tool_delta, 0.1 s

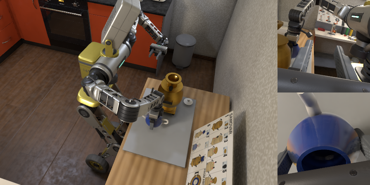R 141 1122 832, 0 100 1, 30 -1 95, 102. L 138 925 1192, -37 -12 -92, -93 0 37, 40. Base. Camera 1202, 3 73 69, 100 -5 0

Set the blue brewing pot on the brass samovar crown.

R499505443500500506490 L500500500 B500500500
